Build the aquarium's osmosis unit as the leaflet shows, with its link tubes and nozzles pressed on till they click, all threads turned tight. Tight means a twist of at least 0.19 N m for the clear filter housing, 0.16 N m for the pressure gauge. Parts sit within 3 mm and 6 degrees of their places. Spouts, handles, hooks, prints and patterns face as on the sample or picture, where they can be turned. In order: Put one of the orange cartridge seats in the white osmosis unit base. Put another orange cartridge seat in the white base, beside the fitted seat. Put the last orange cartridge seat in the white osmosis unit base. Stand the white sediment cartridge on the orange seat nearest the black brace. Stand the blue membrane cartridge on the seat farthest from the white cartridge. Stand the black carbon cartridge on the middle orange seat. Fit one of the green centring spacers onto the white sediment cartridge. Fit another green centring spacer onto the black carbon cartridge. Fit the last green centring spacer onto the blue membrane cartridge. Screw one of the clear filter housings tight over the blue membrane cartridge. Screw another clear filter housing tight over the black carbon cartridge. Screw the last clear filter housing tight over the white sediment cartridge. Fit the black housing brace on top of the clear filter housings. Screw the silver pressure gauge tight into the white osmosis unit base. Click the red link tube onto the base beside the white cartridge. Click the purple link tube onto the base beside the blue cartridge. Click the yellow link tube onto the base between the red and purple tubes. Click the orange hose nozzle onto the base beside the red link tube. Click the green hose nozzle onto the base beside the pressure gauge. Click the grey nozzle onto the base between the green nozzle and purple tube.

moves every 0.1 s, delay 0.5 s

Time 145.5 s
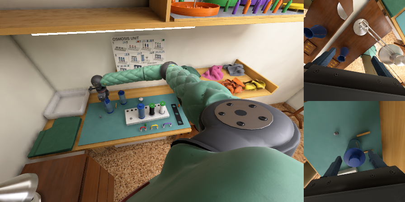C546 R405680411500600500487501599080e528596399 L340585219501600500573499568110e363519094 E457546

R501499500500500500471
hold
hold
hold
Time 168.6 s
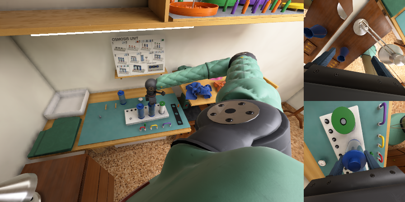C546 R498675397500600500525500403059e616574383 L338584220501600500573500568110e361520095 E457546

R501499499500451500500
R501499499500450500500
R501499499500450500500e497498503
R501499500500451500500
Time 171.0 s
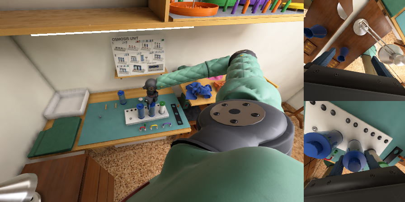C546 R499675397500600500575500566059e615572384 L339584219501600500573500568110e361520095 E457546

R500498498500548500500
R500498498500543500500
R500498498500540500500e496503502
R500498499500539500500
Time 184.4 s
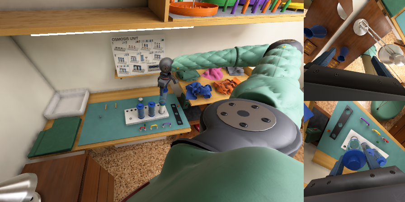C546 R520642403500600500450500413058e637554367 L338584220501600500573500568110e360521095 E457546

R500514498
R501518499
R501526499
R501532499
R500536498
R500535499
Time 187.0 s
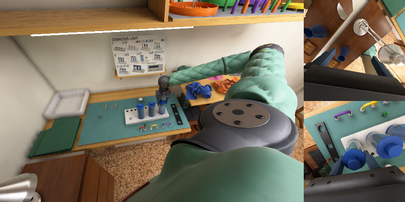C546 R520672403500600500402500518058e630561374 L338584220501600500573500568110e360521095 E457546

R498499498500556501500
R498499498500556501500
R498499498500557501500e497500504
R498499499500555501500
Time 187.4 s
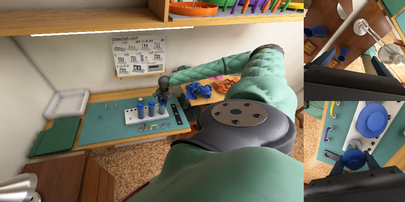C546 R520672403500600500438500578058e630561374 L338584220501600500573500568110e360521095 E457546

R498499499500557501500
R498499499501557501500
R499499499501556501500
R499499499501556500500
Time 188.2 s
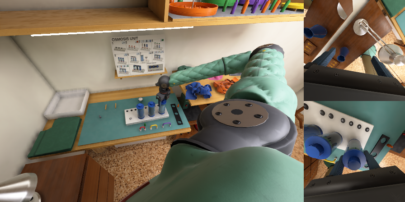C546 R520672402500600500584500555058e630561374 L338584220501600500573500568110e360521096 E457546

R499499499500557500500
R500499499500557500500e496501504
R500499499500555500500
R500499499500553500500
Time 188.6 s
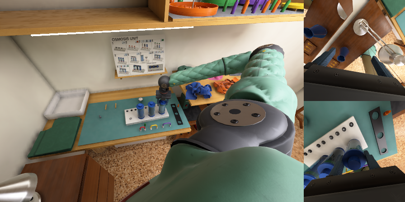C546 R520672402500600500597500477058e630562374 L338584220501600500573500568110e360521095 E457546

R500499499500534500500
hold
hold
hold
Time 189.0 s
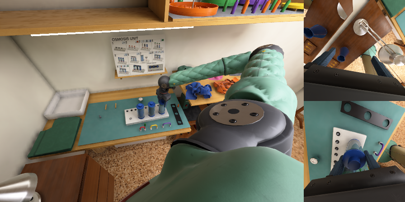C546 R520672402500600500548500412058e630561374 L338584220501600500573500568110e360521095 E457546

R500499498500498500510
R500499498500493500500
R500499498500475500500
R501499499500456500500
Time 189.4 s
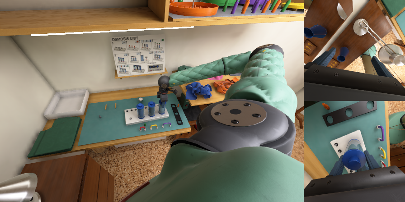C546 R520672403500600500510500401058e630562374 L338584220501600500573500568110e361521095 E457546

R501499499500447500500
R501498499501445500500
R501498499501445500500
R501499499500445500500
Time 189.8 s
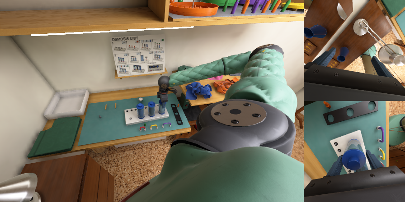C546 R520673402500600500527500404068e630562374 L338584220501600500573500568110e361521095 E457546

R501499500500444500500
R501499500500445500500e496499505
R501499499500446500500
R500498500500442500500
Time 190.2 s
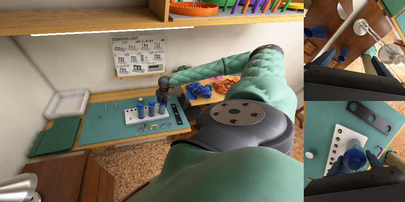C546 R520672402500600500587500451068e630562374 L338584220501600500573500568110e361521095 E457546

R501499499500443500500
R501499499500444500500
R501499499501445500500
R500498500501446500500
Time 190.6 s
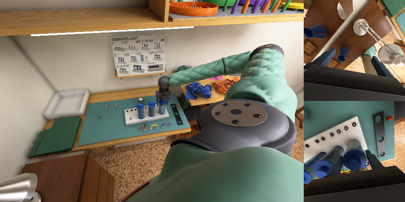C546 R520673402500600500595500530068e630561374 L338584220501600500573500568110e361521095 E457546

R500498499500445500500
R500499499500446500500
R501499499500445500500
R501499499500445500500
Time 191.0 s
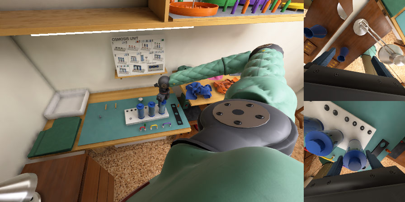C546 R520673402500600500542500591068e630561374 L338584220501600500573500568110e361520095 E457546

R500498499500445500500
R500498499500445500500
R501499499500446500500
R501499499500445500500
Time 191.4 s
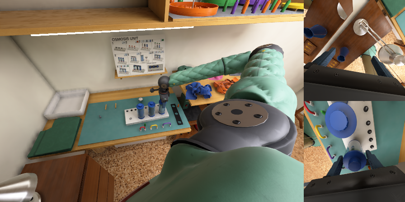C546 R520673402500600500462500593068e630561374 L338584220501600500573500568110e361521095 E457546

R500499499500444500500e496499505
R500499499500444500500
R500498500500443500500
R501499499500445500500
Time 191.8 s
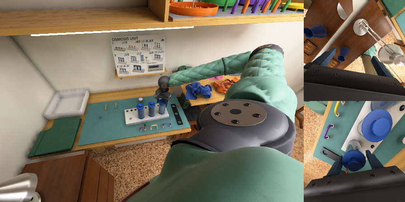C546 R520673402500600500404500527068e630562374 L338584220501600500573500568110e361521095 E457546

R501499499501446500500
R501498499501449500487
R501498499500469500500
R501499499500495500500
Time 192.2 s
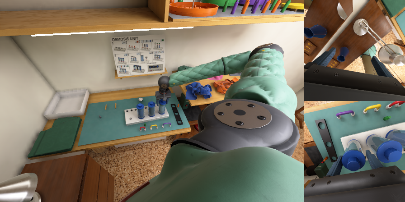C546 R520673403500600500410500456068e630561374 L338585220501600500573500568110e361521095 E457546

R500499498500524500500
R500499498500544500500
R500500498500553500500
R500500498500555500500
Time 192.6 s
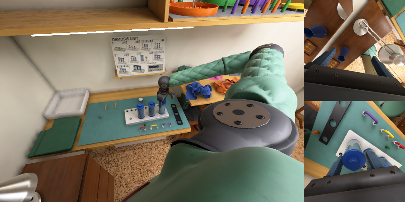C546 R520673403500600500457500410059e630561374 L338585220501600500573500568110e361521095 E457546

R500500498500556500500
R500500498499557500500
R499500498500556500500
R499500498500557500500
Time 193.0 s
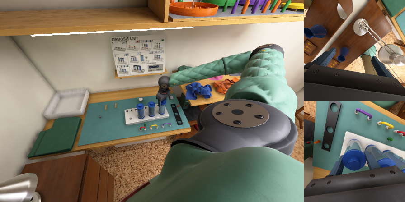C546 R520673403500600500412500453059e630561374 L338585220501600500573500568110e360521095 E457546

R499500498500556500500
R499500498500556501500e497500504
R499500498500556501500
R499500498500556501500
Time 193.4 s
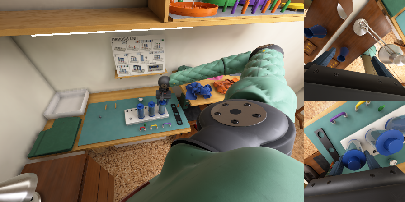C546 R520673403500600500403500523059e630562374 L338585220501600500573500568110e360521095 E457546

R499500498500556501500
R499500498500555501500
R499500498500555501500
R498500499500556501500
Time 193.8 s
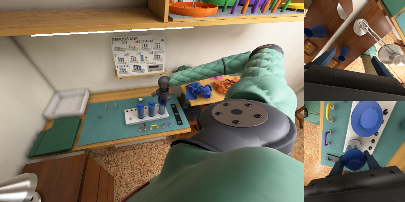C546 R520673403500600500450500586059e629561374 L338584220501600500573500568110e360521095 E457546

R498500499500556501500
R499500499500556501500
R499500499500555500500
R499500499500555500500
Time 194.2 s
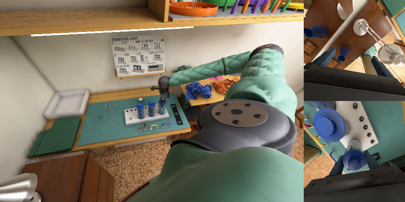C546 R520673403500600500529500596059e630562374 L338584220501600500573500568110e360521095 E457546

R499500499500557500500
R499500499500557500500e496500505
R499500499500556500500
R499500499500559500500
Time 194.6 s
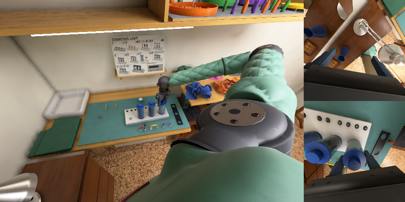C546 R520673403500600500589500545059e630562374 L338584220501600500573500568110e360521095 E457546

R499500499500557500500
R500500499500557500500
R500500499500555500500
R500500499500551500500
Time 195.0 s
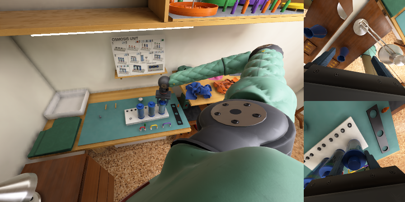C546 R520673403500600500594500466059e629561374 L338584220501600500573500568110e360521095 E457546

R500499499500533500500
R500499499500513500500
hold
hold
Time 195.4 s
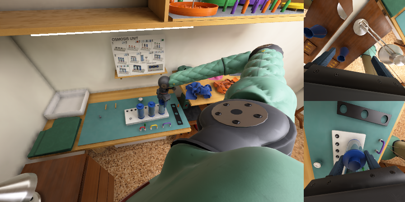C546 R520673403500600500529500404059e630562374 L338584220501600500573500568110e360521095 E457546

R500499499500498500510
R500499499500493500508
R500499499500475500500
R500499499500456500500
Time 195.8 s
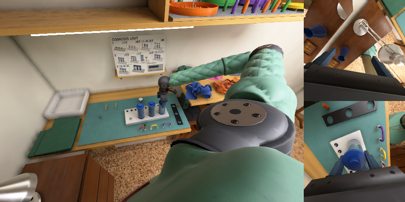C546 R520673403500600500510500401059e630562374 L338584220501600500573500568110e360521095 E457546

R501499499501447500500
R501499499501445500500
R501499499500445500500
R501499499500445500500
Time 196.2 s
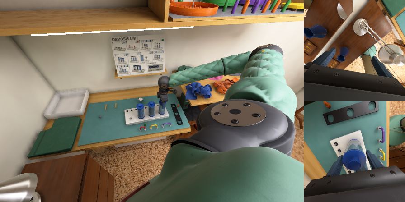C546 R520673403500600500527500404067e630562374 L338584220501600500573500568110e361521095 E457546

R500498499500444500500e497499504
R500498499500444500500
R500498500500445500500
R501500498500445500500
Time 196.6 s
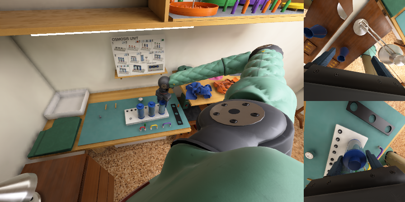C546 R520673403500600500588500452067e630562374 L338584220501600500573500568110e361520095 E457546

R501499498500445500500
R501499499500444500500
R501498500500446500500
R500498499500446500500
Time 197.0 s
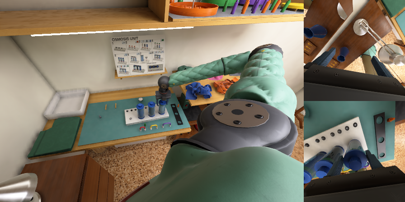C546 R520673403500600500595500531067e629562374 L338585220501600500573500568110e361521095 E457546

R500499499500445500500
R500499499500445501500
R501499499500445501500
R501499499501445500500
